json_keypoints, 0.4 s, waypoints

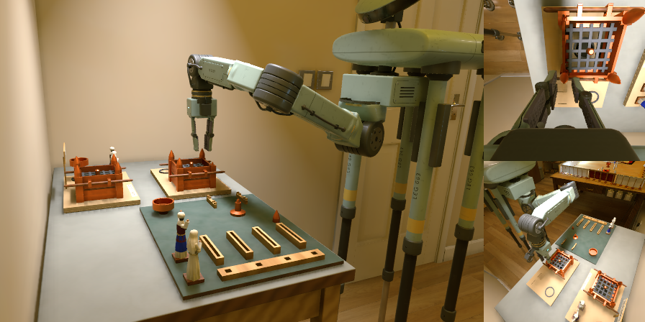R 612 -283 128, -1 0 -100, 100 -4 -1, 26. Base. Camera 1008 834 383, -42 -87 -25, -90 43 3
{"arm": {"points": [613.0, -283.4, 248.0, 588.6, -282.1, 128.3, 634.8, -283.9, 127.7]}, "base": [0.0, 0.0, 0.000]}

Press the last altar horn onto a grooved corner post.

{"arm": {"points": [604.2, -226.7, 277.7, 577.9, -219.3, 157.9, 628.3, -233.1, 157.4]}}
